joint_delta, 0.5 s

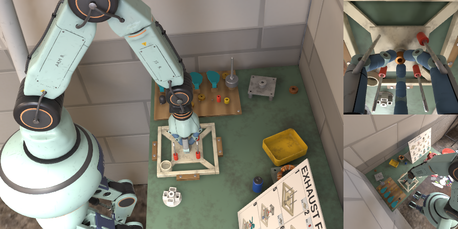R joints 11 23 130 4 19 30, 341 -71 27, 0 -1 -100, 72 -70 1, 17, tips 0 -17 146, 13 7 146, -15 9 145. Torso joints 274. Base. Camera 215 -779 1035, 8 64 -77, 96 -25 -10

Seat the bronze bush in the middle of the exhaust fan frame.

R500479502495519506499t500500500i500500500m501499500
